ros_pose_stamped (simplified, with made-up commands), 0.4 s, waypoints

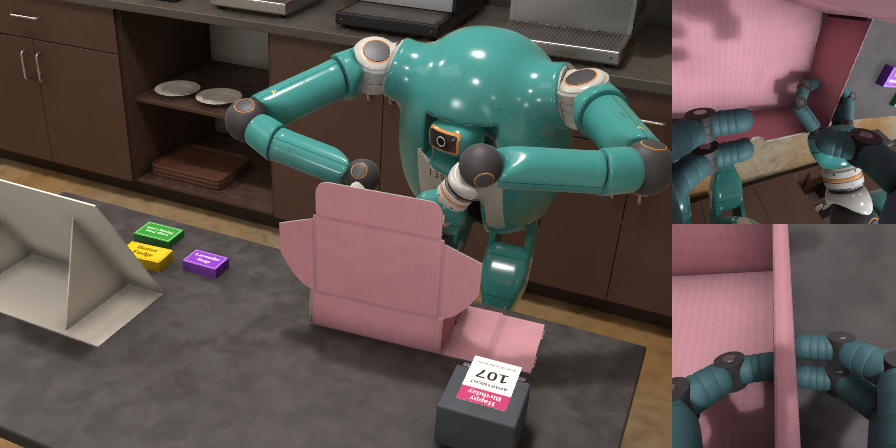R 537 -108 23, 70 7 -71, 10 -99 0, 7, tips 0 -12 127, 12 13 129, -12 13 129. L 531 36 147, -4 -54 -84, 24 -82 52, 40, tips 0 29 129, 12 -28 131, -12 -28 131. Base. Camera 1756 504 910, -79 -39 -48, -45 89 1
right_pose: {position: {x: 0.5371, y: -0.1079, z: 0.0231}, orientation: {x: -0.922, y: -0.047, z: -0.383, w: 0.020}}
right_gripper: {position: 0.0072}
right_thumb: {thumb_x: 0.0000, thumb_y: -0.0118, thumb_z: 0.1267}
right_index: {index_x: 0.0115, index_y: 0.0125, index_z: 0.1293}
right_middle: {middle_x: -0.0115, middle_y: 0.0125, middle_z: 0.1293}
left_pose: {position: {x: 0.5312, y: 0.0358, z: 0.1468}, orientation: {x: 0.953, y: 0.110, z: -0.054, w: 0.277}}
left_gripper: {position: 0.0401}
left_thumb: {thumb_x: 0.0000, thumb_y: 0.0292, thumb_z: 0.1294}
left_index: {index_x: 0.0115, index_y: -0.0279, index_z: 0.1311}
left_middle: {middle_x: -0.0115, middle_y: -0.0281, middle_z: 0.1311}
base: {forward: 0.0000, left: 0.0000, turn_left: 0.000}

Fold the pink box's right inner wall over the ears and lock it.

right_pose: {position: {x: 0.5376, y: -0.1075, z: 0.0190}, orientation: {x: -0.923, y: -0.048, z: -0.381, w: 0.021}}
right_gripper: {position: 0.0000}
right_thumb: {thumb_x: 0.0000, thumb_y: -0.0096, thumb_z: 0.1257}
right_index: {index_x: 0.0115, index_y: 0.0091, index_z: 0.1289}
right_middle: {middle_x: -0.0115, middle_y: 0.0091, middle_z: 0.1287}
left_pose: {position: {x: 0.5425, y: -0.0113, z: 0.1483}, orientation: {x: 0.976, y: -0.068, z: -0.003, w: 0.205}}
left_gripper: {position: 0.0400}
left_index: {index_x: 0.0115, index_y: -0.0279, index_z: 0.1310}
left_middle: {middle_x: -0.0115, middle_y: -0.0282, middle_z: 0.1310}
base: {forward: 0.0000, left: 0.0001, turn_left: 0.000}
